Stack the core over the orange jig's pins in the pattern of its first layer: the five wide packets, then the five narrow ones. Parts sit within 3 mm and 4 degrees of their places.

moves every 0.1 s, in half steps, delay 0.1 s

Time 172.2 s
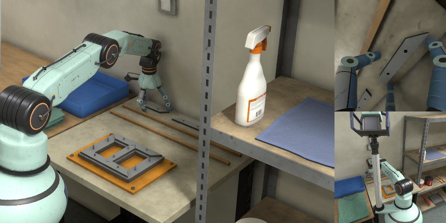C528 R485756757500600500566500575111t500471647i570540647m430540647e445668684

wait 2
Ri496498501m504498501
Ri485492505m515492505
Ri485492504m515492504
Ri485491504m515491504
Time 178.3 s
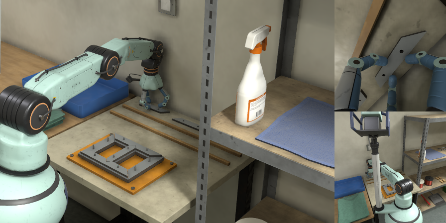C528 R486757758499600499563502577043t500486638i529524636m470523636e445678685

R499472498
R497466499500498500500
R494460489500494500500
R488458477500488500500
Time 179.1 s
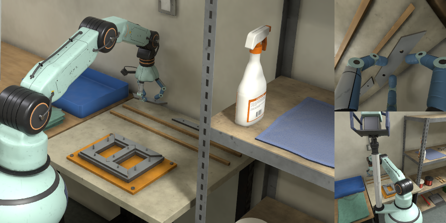C528 R482744749500600498549502587043t500486638i529524636m470523636e444648679

R447484387497444503500
R447494387496444501500
R445500388496442501500
R445500388496442501500
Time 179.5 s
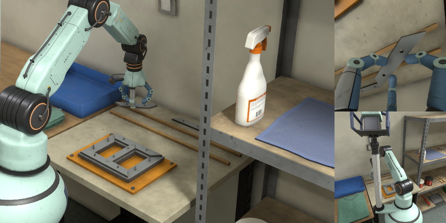C528 R470740726500600498510502600043t500486638i529524636m470523636e440624666

R447500389498444501500
R448500391498446501500
R447500389496444499500
R446500392496444499500
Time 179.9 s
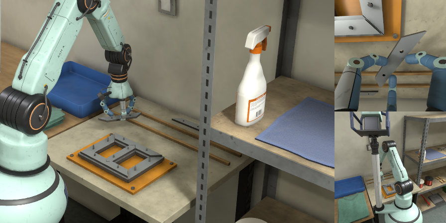C528 R459741702502600498467503594043t500486638i529524636m470524636e434610653

R452502402496450501500
R461506416498458501500
R470506436498468501500
R476504455498478501500
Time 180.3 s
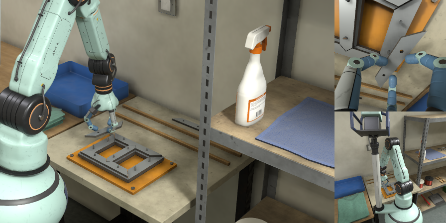C528 R448741680504600497434504575043t500486638i529524636m470524636e430602644

R487502473498486501500
R493502485498494501500
R498500494498498501500
hold
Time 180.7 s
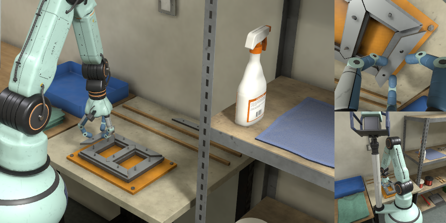C528 R445742673504600497425505566043t500486638i529524636m470523636e429601641

hold
hold
R499506498503500501500
R499512498503500503500
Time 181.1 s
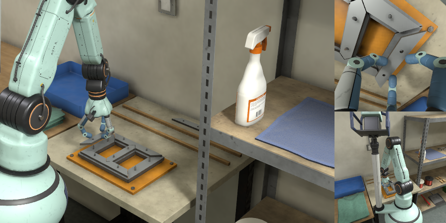C528 R445743673503600497425505566043t500486638i529524636m470524636e429601641

R501512497503500503500
R502512499
R500512500
R498510501
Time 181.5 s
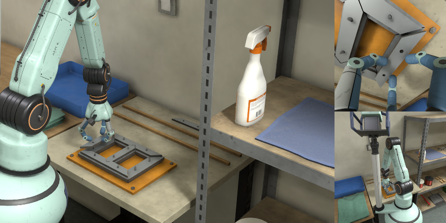C528 R445746673502600499425502566043t500486638i529524636m470523636e431602643

R498510501
R498512501
R499514503
R499510503
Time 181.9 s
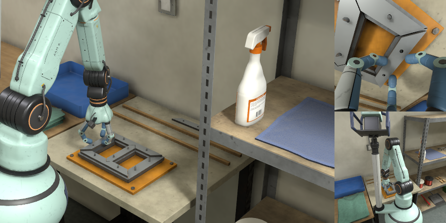C528 R445748673502600499425502566043t500486638i529523636m470523636e432604645

R498508501
R498504501
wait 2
Rt500490501
Rt500491500
